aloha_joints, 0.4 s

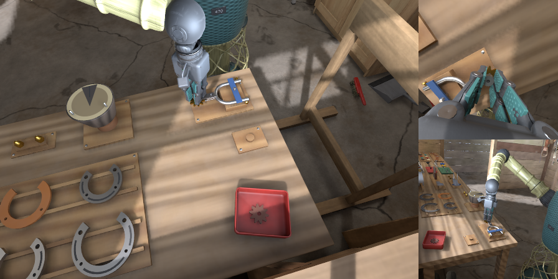R joints 133 44 55 119 -64 -75 -78, 620 -166 923, 0 0 -100, -65 -76 0, 18. Torso joints 459. Base. Camera 1059 -192 1452, -46 6 -88, 20 98 -4
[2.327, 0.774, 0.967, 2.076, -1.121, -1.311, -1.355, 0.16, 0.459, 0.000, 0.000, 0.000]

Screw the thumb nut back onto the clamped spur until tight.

[2.420, 0.721, 0.845, 2.076, -1.062, -1.229, -0.533, 0.00, 0.458, 0.000, 0.000, 0.000]
